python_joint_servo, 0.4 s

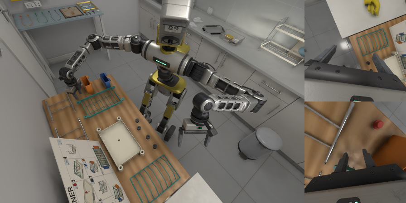R joints 80 68 -93 79 -91 77 -103, 455 -454 34, 0 0 -100, -91 -42 0, 44. L joints 114 73 -95 118 -100 98 -104, 426 365 255, 35 24 -91, 57 -82 0, 110. Torso joints 378. Base. Camera 739 303 852, -54 -28 -79, -55 84 7
right.servo_j([1.394, 1.191, -1.627, 1.388, -1.592, 1.344, -1.800])
right.gripper.move(0.044)
left.servo_j([1.995, 1.280, -1.653, 2.057, -1.744, 1.711, -1.811])
left.gripper.move(0.110)
torso.move(0.378)
base.move(0.000, 0.000, 0.000)

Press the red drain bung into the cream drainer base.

right.servo_j([1.460, 1.214, -1.589, 1.420, -1.587, 1.447, -1.794])
